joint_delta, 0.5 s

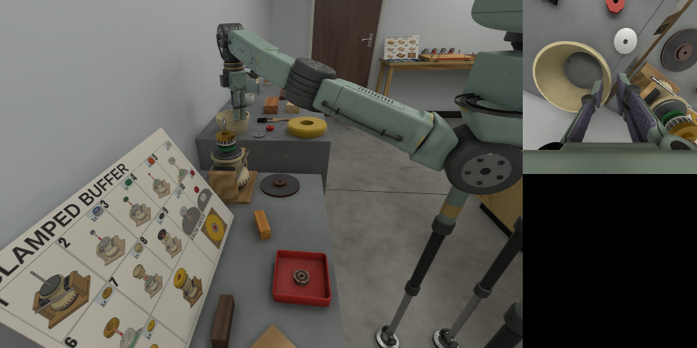R joints 21 109 93 38 77 104 92, 739 -436 188, 0 1 -100, -48 88 1, 22. Torso joints 612. Camera 620 438 470, 4 -85 -52, -100 -3 -4

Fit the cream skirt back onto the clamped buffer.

R485489500531500484486500
